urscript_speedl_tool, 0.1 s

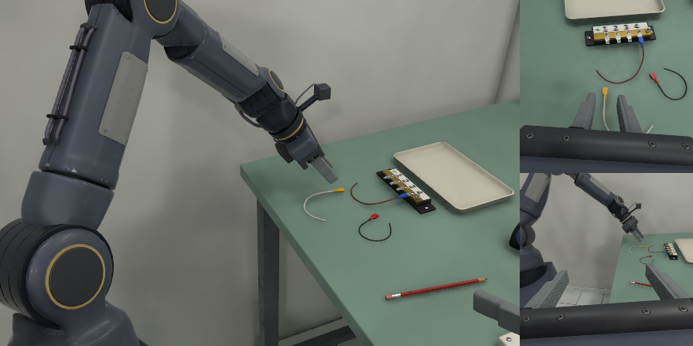R 259 397 401, -58 24 78, 81 5 59, 110. L 125 586 889, 59 80 11, 18 0 -98, 30. Camera 641, -1 55 83, 100 1 0

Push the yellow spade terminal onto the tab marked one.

speedl(in_tool([0.000, 0.000, 0.000, 0.00, 0.00, 0.00]), a=5) # right
rq_move(0) # right
speedl(in_tool([0.000, 0.000, 0.000, 0.00, 0.00, 0.00]), a=5) # left
rq_move(186) # left
